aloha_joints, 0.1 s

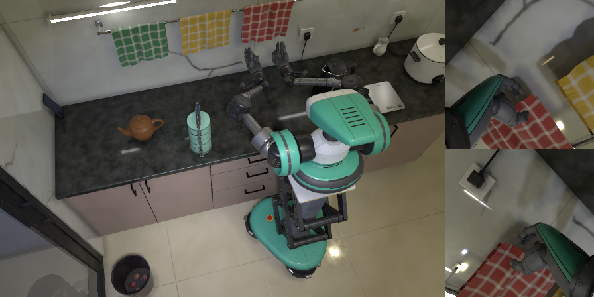R joints 89 14 -108 67 -21 -61 -61, 736 -50 1139, 69 -1 72, 72 0 -69, 37, tips 15 21 124, 24 73 125, 6 73 125, -10 40 66, -21 39 59. L joints 98 24 -122 76 -20 -60 -49, 736 138 1140, 69 0 73, -73 0 69, 39, tips 15 -20 124, 24 -74 125, 6 -74 125, -10 -40 66, -22 -39 60. Torso joints 297. Base. Camera -649 633 2518, 50 -12 -85, -25 -97 -1
[1.716, 0.423, -2.133, 1.328, -0.348, -1.044, -0.856, 0.41, 0.015, -0.020, 0.124, 0.024, -0.074, 0.125, 0.006, -0.074, 0.125, -0.010, -0.040, 0.066, -0.022, -0.039, 0.060, 1.553, 0.242, -1.892, 1.173, -0.359, -1.062, -1.056, 0.39, 0.015, 0.021, 0.124, 0.024, 0.073, 0.125, 0.006, 0.073, 0.125, -0.010, 0.040, 0.066, -0.021, 0.039, 0.059, 0.297, 0.000, 0.000, 0.000]

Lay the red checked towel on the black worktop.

[1.686, 0.351, -2.146, 1.180, -0.374, -1.000, -0.790, 0.41, 0.015, -0.019, 0.124, 0.024, -0.074, 0.125, 0.006, -0.074, 0.125, -0.010, -0.040, 0.065, -0.021, -0.039, 0.060, 1.531, 0.172, -1.894, 1.011, -0.401, -0.992, -1.005, 0.39, 0.015, 0.021, 0.124, 0.024, 0.073, 0.125, 0.006, 0.073, 0.125, -0.010, 0.040, 0.066, -0.021, 0.039, 0.059, 0.297, 0.000, 0.000, 0.000]
